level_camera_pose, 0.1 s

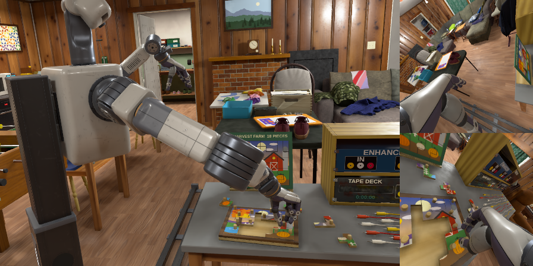R 242 553 961, 5 100 -1, 87 -4 48, 19, tips 15 30 125, 24 64 125, 6 64 126, -10 41 64, -22 40 56. L -107 164 1527, 0 100 0, -82 0 -58, 96, tips 15 12 123, 21 -106 124, 4 -106 125, -13 -107 122, -28 -104 102. Base. Camera 611, -1 25 97, 100 6 0
R560638490505600499587496548019t500500500i500500500m500500500r500500500l500500500 L473541632500600500418500442096t500500500i500500500m500500500r500500500l500500500 B500500500

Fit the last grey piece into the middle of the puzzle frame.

R573638494503600499579498561019i500501500m500499500r500500501l500500503
